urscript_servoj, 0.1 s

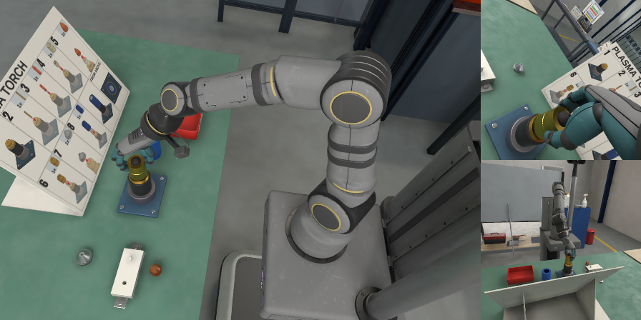R joints 39 10 22 116 34 28 -61, 489 -71 139, -1 -2 -100, 96 28 -1, 33, tips 13 17 104, 18 63 106, 4 62 105. Torso joints 565. Base. Camera 304 345 815, -5 -57 -82, -99 -9 12
servoj([0.6851, 0.1750, 0.3894, 2.0175, 0.5907, 0.4922, -1.0716])
rq_move(152)
set_thumb([0.013, 0.017, 0.104])
set_index([0.018, 0.063, 0.106])
set_middle([0.004, 0.062, 0.105])
set_torso([0.565])
set_base([0.000, 0.000, 0.0000])

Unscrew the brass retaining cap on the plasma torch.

servoj([0.7915, 0.4004, 0.4609, 1.7434, 0.5654, 0.9289, -1.6160])
rq_move(199)
set_thumb([0.014, 0.033, 0.101])
set_index([0.017, 0.048, 0.103])
set_middle([0.004, 0.056, 0.104])
set_base([0.000, 0.000, -0.0004])
